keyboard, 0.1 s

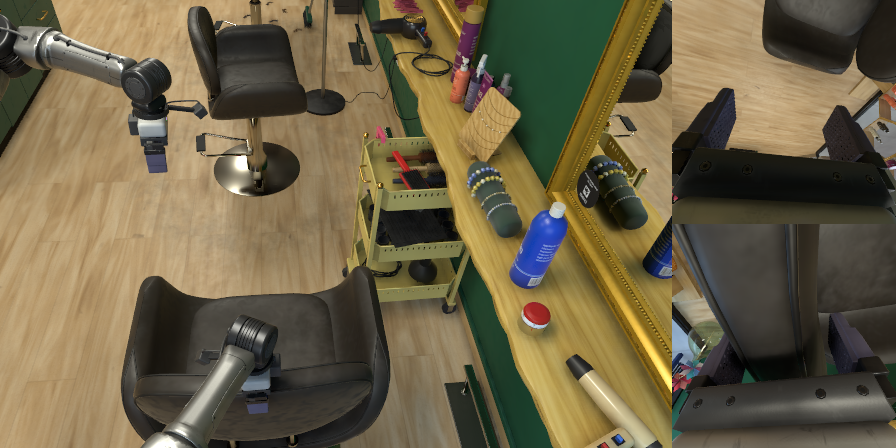R -112 969 490, 0 100 0, -11 0 99, 86. L -362 709 902, -5 100 -7, 23 -5 -97, 94. Base. Camera 1008, 3 71 70, 100 -5 0

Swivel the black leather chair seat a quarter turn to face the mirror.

R> x35
